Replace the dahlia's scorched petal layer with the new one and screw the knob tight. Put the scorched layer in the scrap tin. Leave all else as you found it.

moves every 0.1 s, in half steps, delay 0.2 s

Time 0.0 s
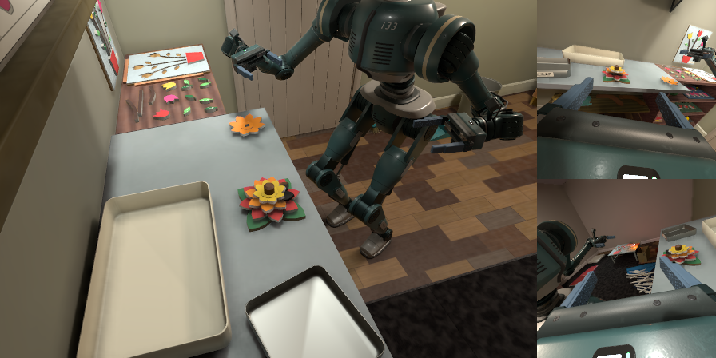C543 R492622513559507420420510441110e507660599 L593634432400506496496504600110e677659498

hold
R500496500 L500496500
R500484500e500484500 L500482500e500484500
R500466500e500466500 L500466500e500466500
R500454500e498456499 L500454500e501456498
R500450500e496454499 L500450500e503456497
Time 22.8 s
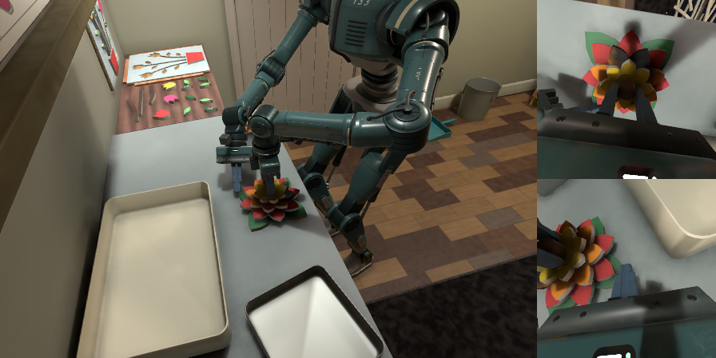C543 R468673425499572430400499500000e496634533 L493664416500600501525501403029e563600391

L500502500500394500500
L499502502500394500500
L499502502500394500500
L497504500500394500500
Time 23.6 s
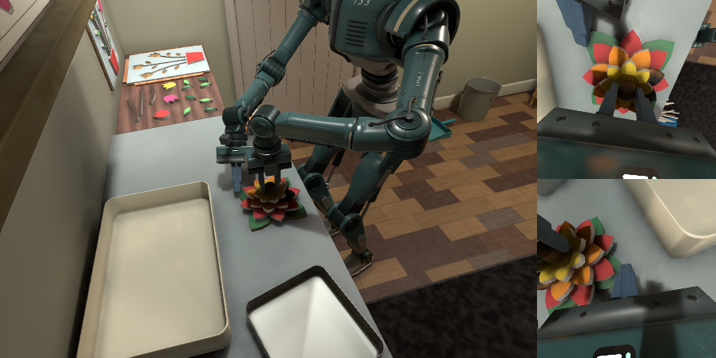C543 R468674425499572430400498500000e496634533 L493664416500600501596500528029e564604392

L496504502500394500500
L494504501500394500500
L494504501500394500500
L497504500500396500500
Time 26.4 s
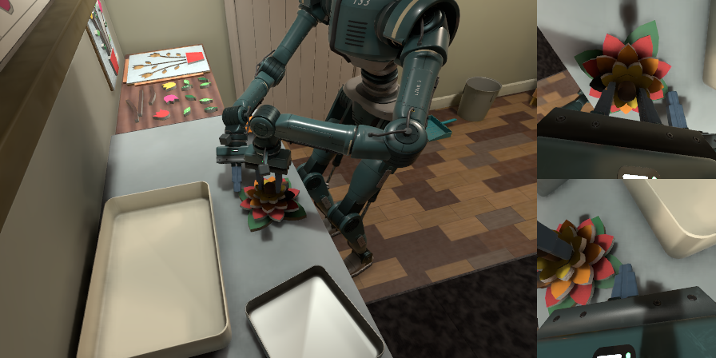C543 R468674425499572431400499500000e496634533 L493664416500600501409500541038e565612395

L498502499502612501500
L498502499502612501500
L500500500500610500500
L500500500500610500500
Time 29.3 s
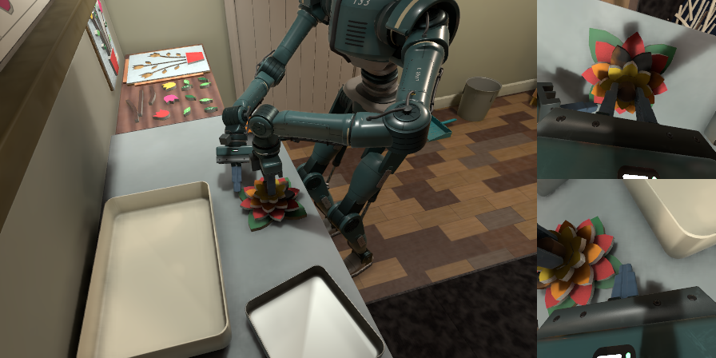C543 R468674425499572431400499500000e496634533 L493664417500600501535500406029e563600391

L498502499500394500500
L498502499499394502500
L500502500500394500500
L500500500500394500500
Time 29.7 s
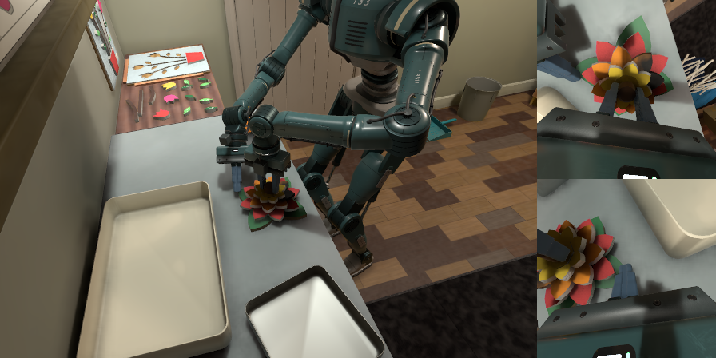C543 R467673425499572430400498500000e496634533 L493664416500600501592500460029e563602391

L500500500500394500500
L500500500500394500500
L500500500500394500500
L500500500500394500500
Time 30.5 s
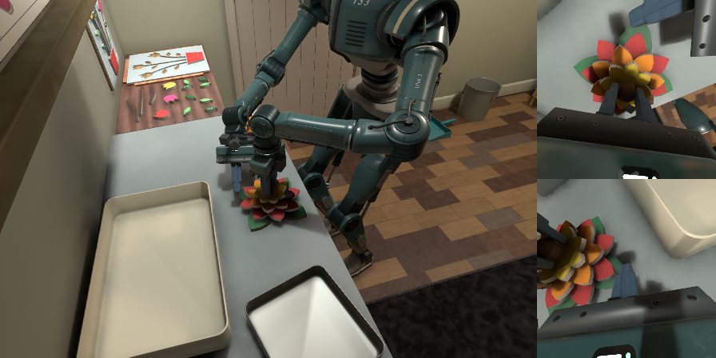C543 R468673425499572431400499500000e496634533 L493664416500600501537500593029e564606393

L500500500501396498500
L500502500500394500500
L500502500500394500500
L500500500501394498500
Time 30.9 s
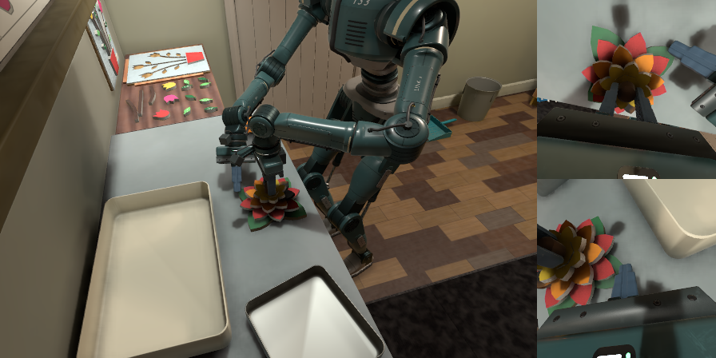C543 R468673425499572431400499500000e496634533 L493664416500600501460500592029e564608393

L500500500501394498500
L500500500500394500500
L500500500500394500500
L500500500501394498500
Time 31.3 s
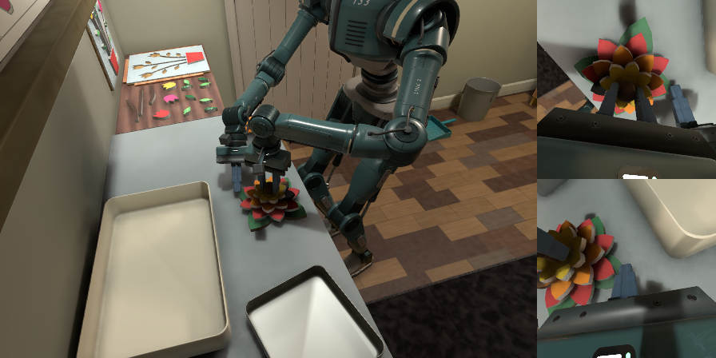C543 R468673425499572430400499500000e496634533 L493664416500600500406500535029e565611395

L500500500501394498500
L500502500500394500500
L500502500500402500509
L500500500501436498500
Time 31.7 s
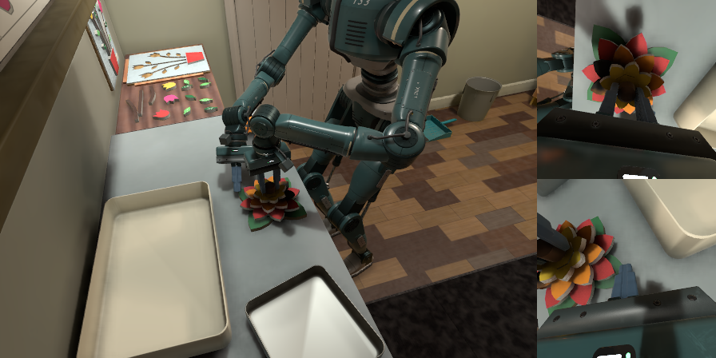C543 R468673425499572430400499500000e496634533 L493664416500600501409500458029e565615396

L498500499501472498500
L498502499500500500500
L500502500500524500500
L500500500500558500500
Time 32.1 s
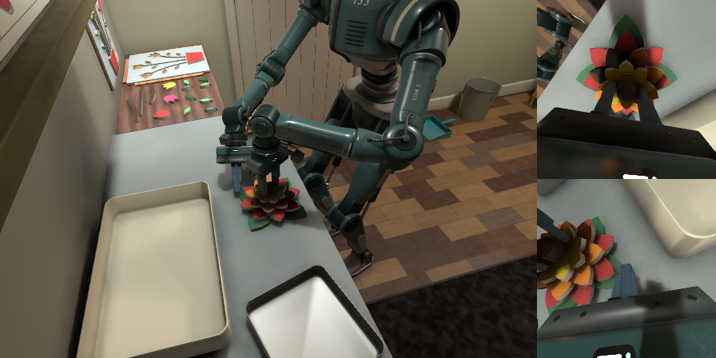C543 R468674425499572430400499500000e496634533 L493664416500600501433501426038e565617398

L498500499500590500500
L498500499502606501500
L500502500502608501500
L500500500500608500500
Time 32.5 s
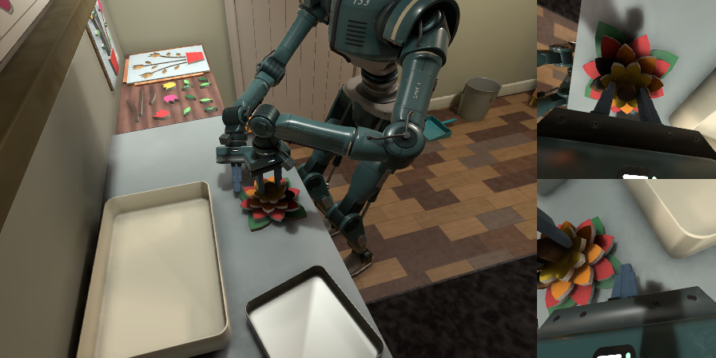C543 R468674425499572430400499500000e496634533 L493664416500600501405500468038e565615397

L498500499500606500500
L498500499500606500500
L500502500500608500500
L500500500502608501500
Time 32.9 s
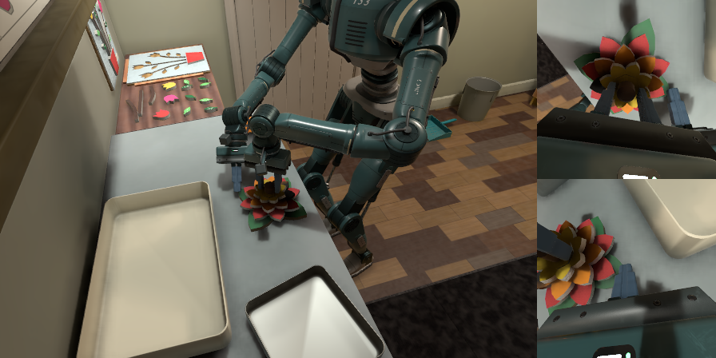C543 R468674425499572430400499500000e496634533 L493664416500600501411500546038e565612395

L498500499502608501500
L498500499500608500500
L500502500500606500500
L498502499500606500500
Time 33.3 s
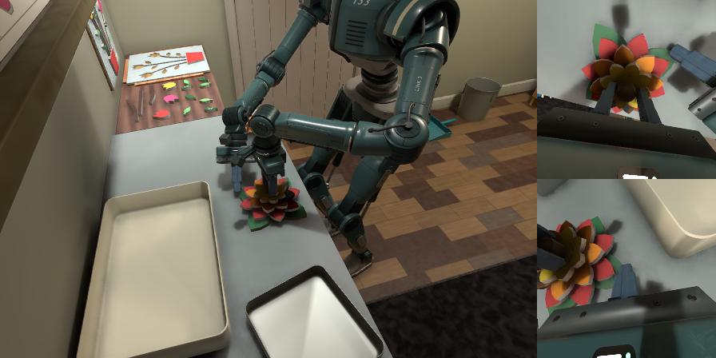C543 R468674425499572430400499500000e496634533 L493664416500600501473499596038e564608393

L498500499500608500500
L500500500500608500500
L500500500502608501500
L498500499502606501500
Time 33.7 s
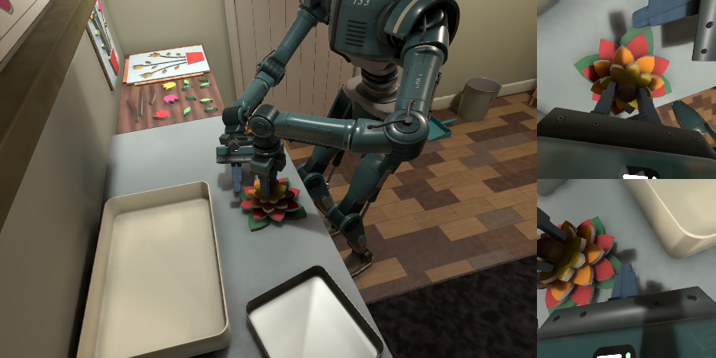C543 R468674425499572430400499500000e496634533 L493664416500600500551500586038e564606393

L498500499500602500488
L500502500500572500500
L500502500501538498500
L498498499500510500500
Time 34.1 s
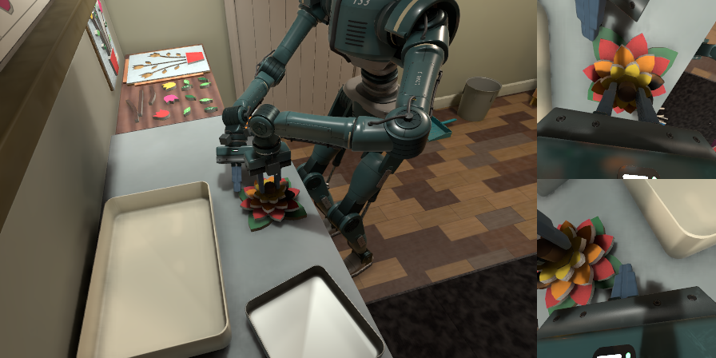C543 R468673425499572430400499500000e496634533 L493664416500600501596500527030e564603392

L500494500500486500500
L500494500500446500500
L498494499500410500500
L498496499499396502500
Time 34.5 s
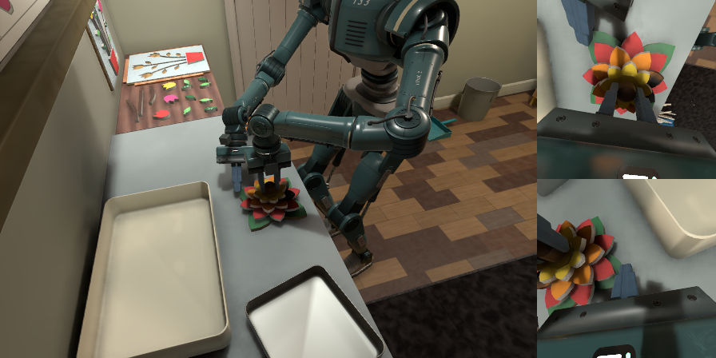C543 R468673425499572430400499500000e496634533 L493663417501600501596499527029e564603392

L498496499499392502500
L500496500500392503500
L500498500500392503500
L500498500500392500500
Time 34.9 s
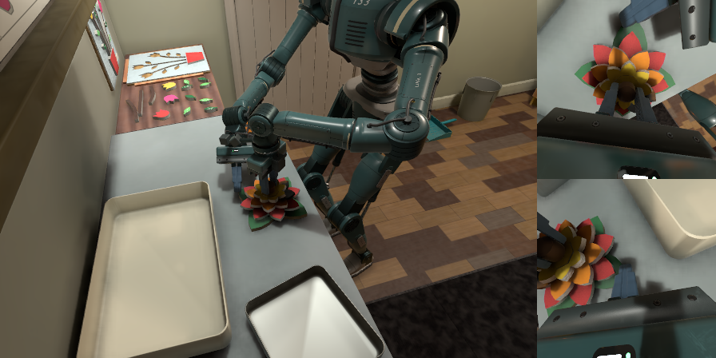C543 R468673425499572430400499500000e496634533 L493663416501600500549499587029e563605392

L500498500500390500500
L498498499500390500500
L498498499500392500500
L500498500500392500500
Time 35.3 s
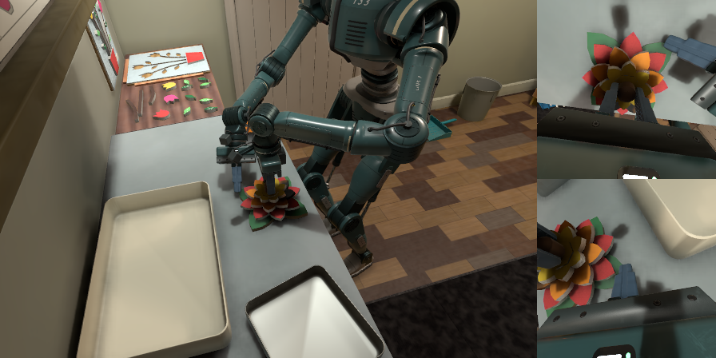C543 R468673425499572430400499500000e496634533 L493663416500600501469500595029e564608393

L500498500500392503500
L500498500502392501500
L499498502502392501500
L499498502502392501500
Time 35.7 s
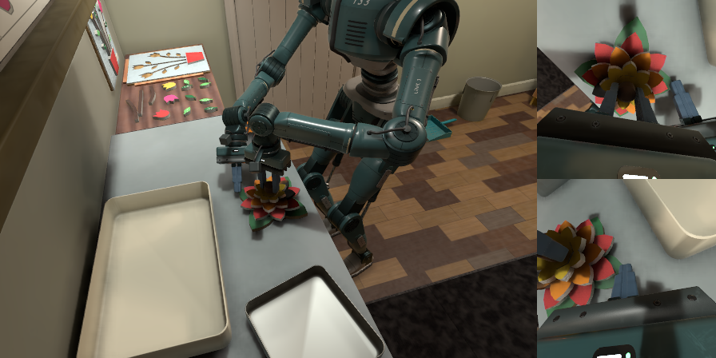C543 R468673425499572430400499500000e496634533 L493663416501600500410501543029e564611395

L499498502500390503500
L497498500500390503500
L497498500500400503500e505508504
Re508504496 L500500500500438500500
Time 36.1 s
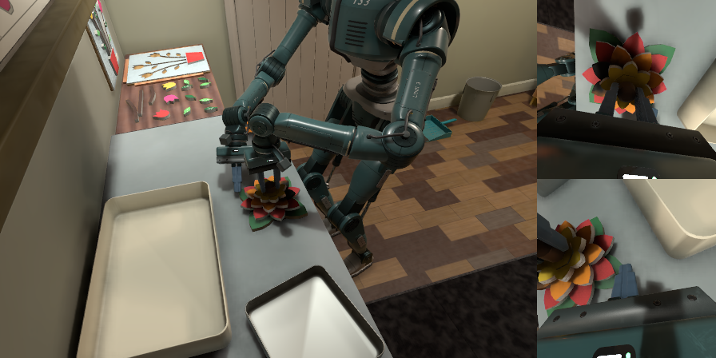C543 R468673425499572430400499500000e496634533 L493663416501600500407501463029e564614396

L500502500500478500500
hold
hold
L498490499
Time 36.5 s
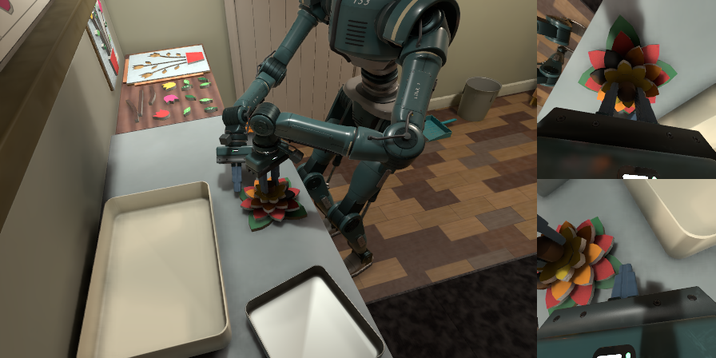C543 R468673425499572430400499500000e497634533 L493663417500600501427500431029e565616397

L500476497
L500466487500504500500
R500510503 L501464474501510498500
R499500504 L503476450501520498500
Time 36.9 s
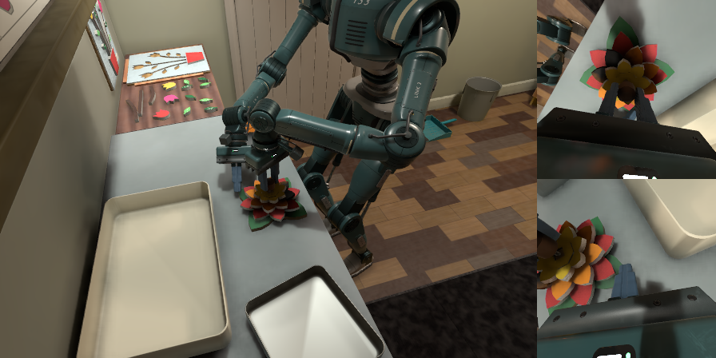C543 R468674425499572430400499500000e497634533 L493659416500600501427500432029e565615396

R499484504503500500540 L508492425500528500500
R499458504501500498540 L508500413500532500500
R503440505500500500540 L508502410500534500500
R515440504503494500540 L508510410500534500500
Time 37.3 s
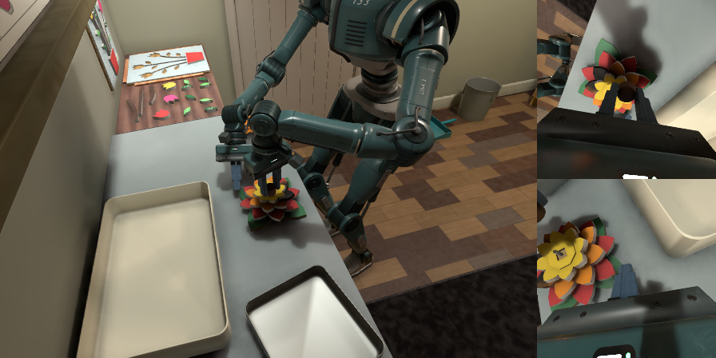C543 R468671426499573431400499500003e496634533 L494655403500600501417501445029e567610393

R530446499507488501540 L508520413499534502500
R549462494510482501540 L508540428499528502500
R563482493512478502540 L505560450500520500500
R568492494512476502540 L502572476
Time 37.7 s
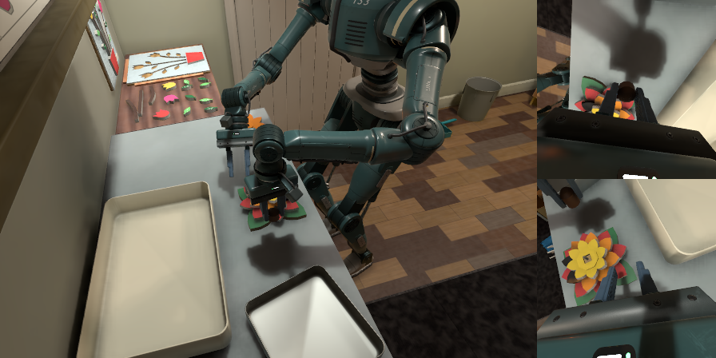C543 R472659426503575434400499494039e493631534 L495658384500600501406500467029e570607391

R563496493512478502500 L499572492
R546496494510484501500 L500558500
R531498497507488501500 L502540501
R516500500 L500524500
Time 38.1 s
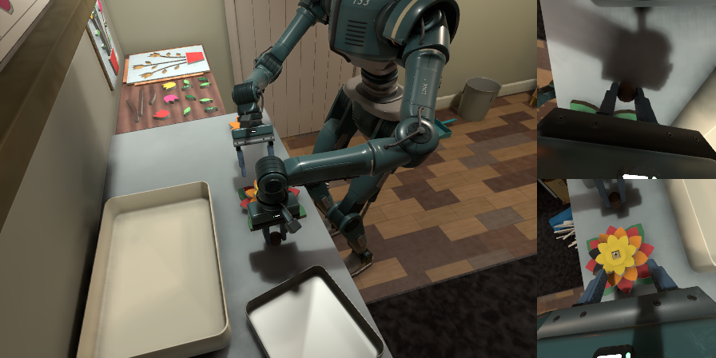C543 R486657425512580442403499478075e493628529 L496673379501600501404501473029e569610393

L499516502
L499508502
L500506500500502500524
hold
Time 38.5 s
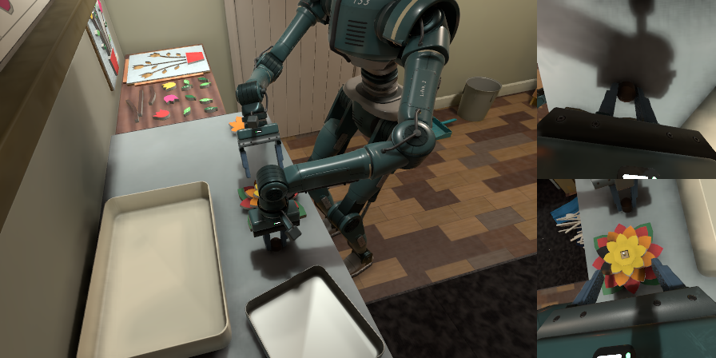C543 R489657425514582444403499474083e493627528 L496678379500600501404500473029e568613394

hold
hold
hold
hold
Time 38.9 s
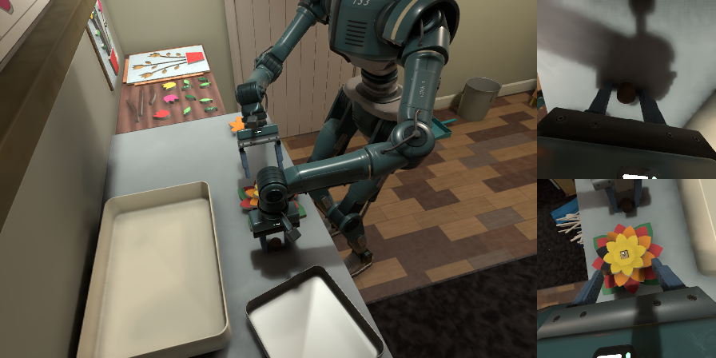C543 R489657425514582444403499474083e493627528 L496678379500600501403501474052e568613394

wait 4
L502498501
hold
hold
L500500500
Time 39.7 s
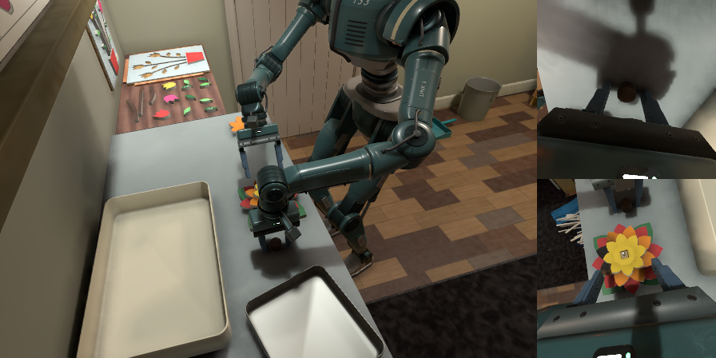C543 R489657425514582444403499474083e493627528 L496678379500600501403500474053e569613394

hold
R500502500500500500497 L500498500
R501512496500498500496 L500486500
R504526493501496498500e512506492 L498474499
R505530491e515508492 L500460497493508502500
R503528490498498499500 L501454496486516504500
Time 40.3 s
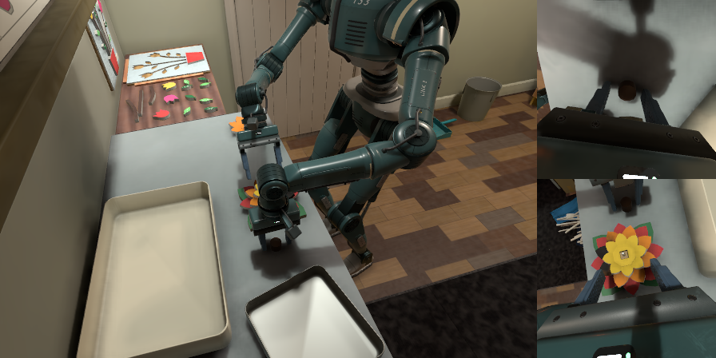C543 R489659424515582444404499473079e494627527 L496676379500600501403501474053e569612394

R503522490 L498456496482524506500
R502516494500500500497 L497464495479528506500
R501510496500500500496 L497468495478528505500
R500506497500500500497 L498468493478528505500
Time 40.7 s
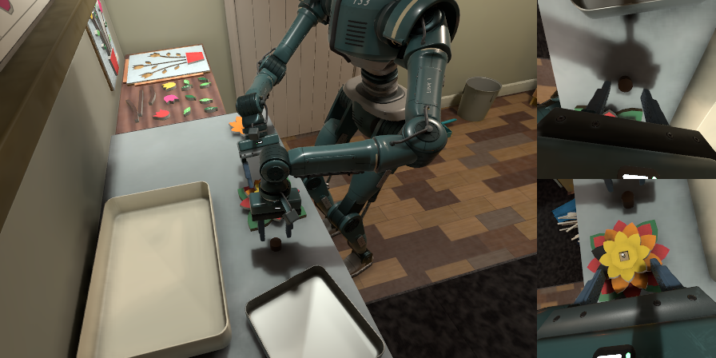C543 R490664422516581444404500472076e496629525 L496667379496599490401495488053e572609391

L497468495479528506500
R501500498500500500497 L497468495479528506500
L497470495479528506500
R500500500500500500497 L495474496482524506500
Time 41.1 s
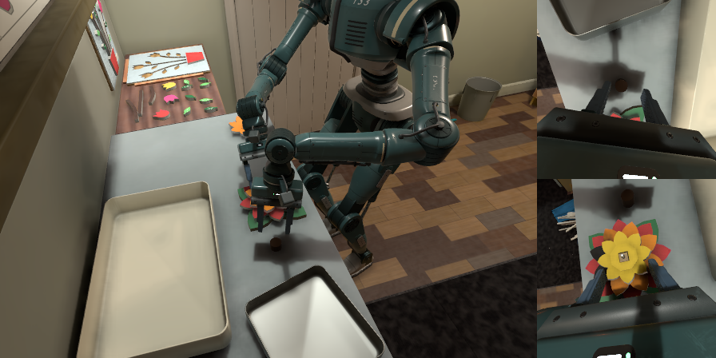C543 R490665421516581444404500472071e497629525 L495660377488596476401490510053e576606389

L497480497487516503500
L498488499493510502500
R500500500500500500497 L498494499496506502500
L500500500
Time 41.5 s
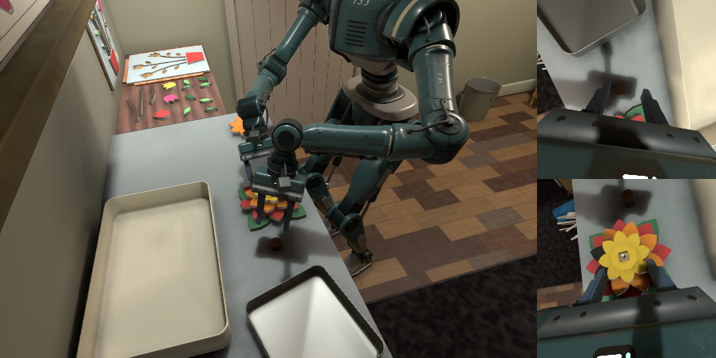C543 R490665421516581444404500472068e497629525 L494654377481592467404490527053e580604387

hold
R500500500500500500497
hold
hold
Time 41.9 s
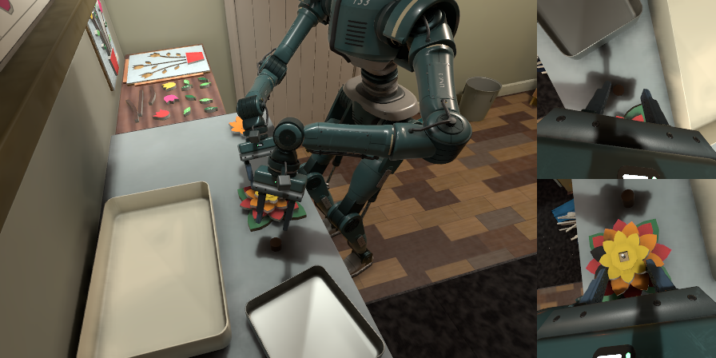C543 R490665421516581444404500472066e497629525 L494654377479592466405489529053e580603387

R500490500 L500500503500504500500
R500478500500500500508 L499500507499510502500
R499468502 L498500514499518502500
R496460502500500500508 L497500519497526503500
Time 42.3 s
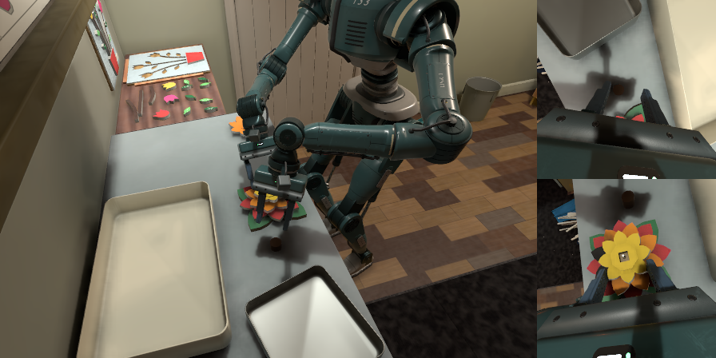C543 R490664421516581444404500472067e497629525 L494654377479592466406489531053e581603387

R487452510 L498500522496532502500
R472448524500500500508 L498500524495534503500
R448466543 L497500526496534505500
R428488557e471502544 L497500526497536503500
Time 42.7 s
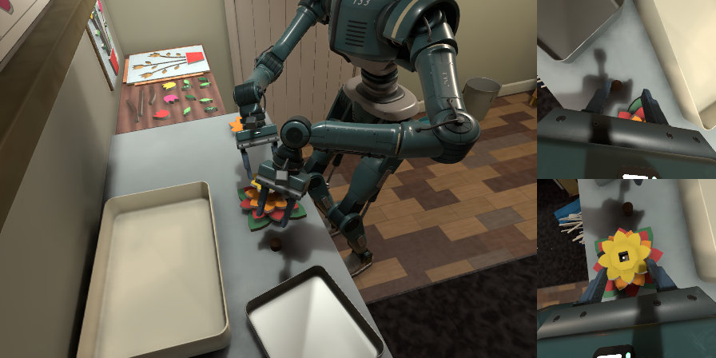C543 R488654423516581444404500472069e494626525 L494654381470590469414489550053e584603387

R419500565e475504549 L497500526497536503500
R421502567 L497500526496536505500
R421502567 L498500527496536505500
R419502565500500500508 L498500527497536503500
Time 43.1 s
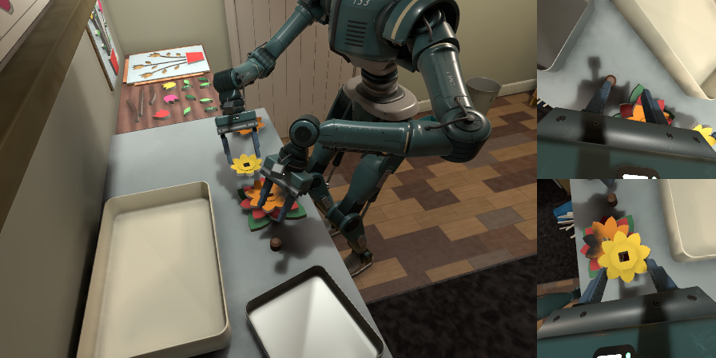C543 R473651436516581444404500472070e487625534 L493654387460589476431488571053e588602386

R418500567 L498500527496536505500
R418500567 L498500527496536505500
R421500567 L499500526497534503500
R422500565e484486526 L498500527497534503500
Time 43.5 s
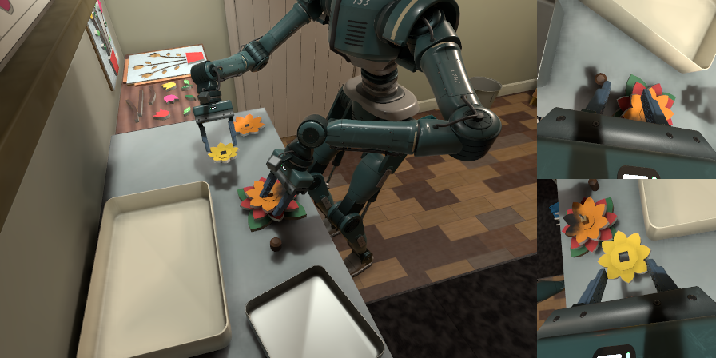C543 R455651451516581444404500472070e482624544 L493654393452587486453489588053e592601386

R425502562 L500500528496536505500
R434502554 L500500528496536505500
R451500540 L501500527497536503500
R469500524 L500500528497536503500
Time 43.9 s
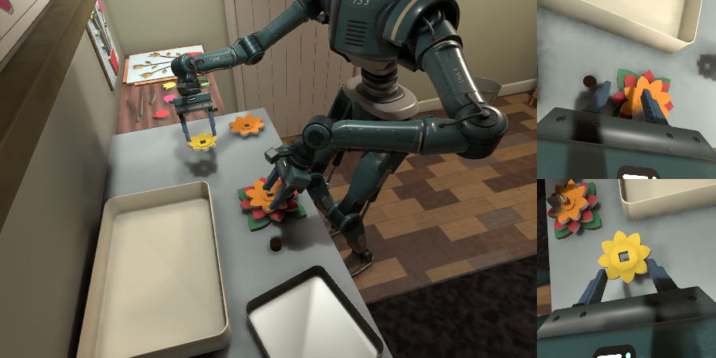C543 R438652465516581444404500472070e478620551 L493654399447585497479490597053e595599385

R485502511 L500500528496536505500
L500500528496536505500
L501500527495536503500
L501500527495536503500
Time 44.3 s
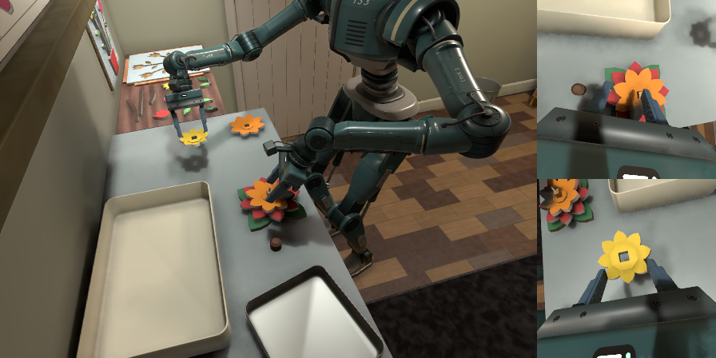C543 R432651469516581444404500472070e476618553 L493654405445583509506493600053e596599385

L503502528497536503500
L503502528497534503500
L502504525497532503500
L502506523497530503500
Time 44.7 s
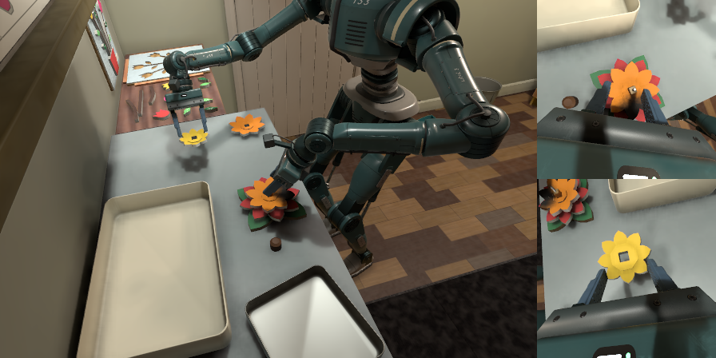C543 R432651469516581444404500472070e476618552 L493654411447582521533496594053e595599385

L502510517497520503500
L501512508499510502500
L500510503
hold
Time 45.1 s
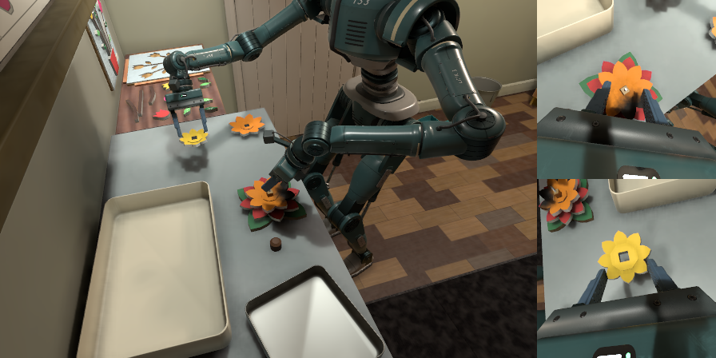C543 R432651469516581444404500472070e476618552 L494656416450582529549499587053e594600386

hold
hold
L497508500e494494498
L495518503500498500500e490500499
L489530507500496500500
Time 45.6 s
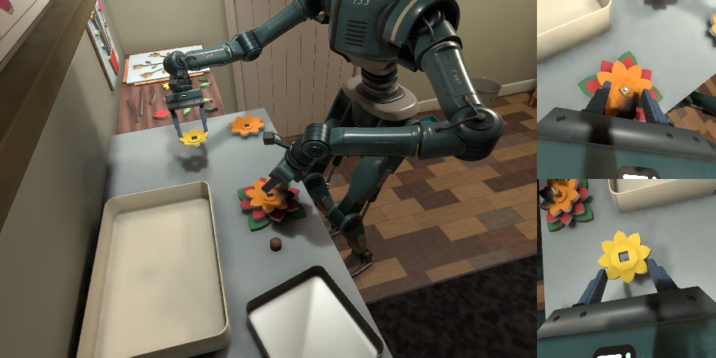C543 R432651469516581444404500472070e476618552 L494657416450582530550499587053e594601386

L486540507500494500500
L492536504
L496526502
L498520499
